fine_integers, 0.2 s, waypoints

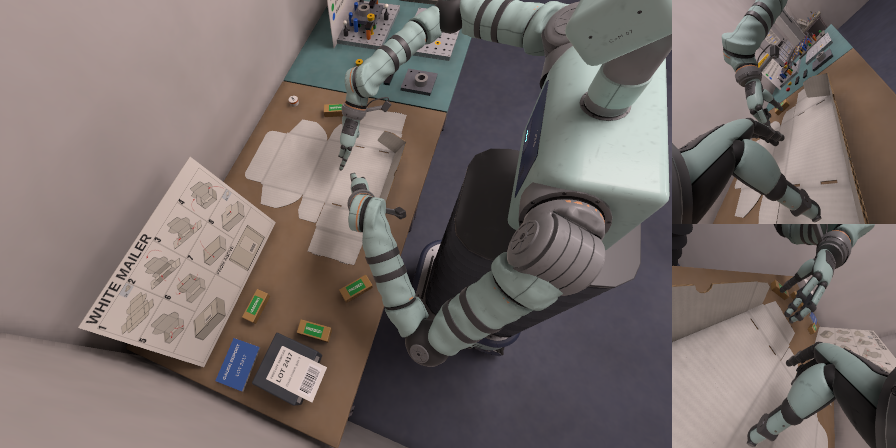R 498 -48 87, 20 0 -98, 0 100 0, 61, tips 13 -10 103, 13 89 104, 5 37 62. L 411 87 100, 12 -17 -98, -52 83 -20, 81, tips 13 10 103, 17 -88 105, 4 -90 106. Base. Camera 228 515 896, 25 -38 -89, -93 -34 -12
49810,-4782,8654,-19,29386,43,6067,1256,-1049,10315,1284,8884,10387,525,3672,6245,41061,8690,10045,-8407,29420,-2999,8060,1296,1015,10330,1734,-8772,10470,389,-9024,10555,0,0,0

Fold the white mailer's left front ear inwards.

49853,-4641,5184,56,29314,-81,6084,1228,-1064,10307,1290,8843,10402,509,3661,6318,39009,9883,9311,-10613,28482,-3188,8060,1273,947,10356,1782,-8805,10482,392,-9017,10560,4,3,4
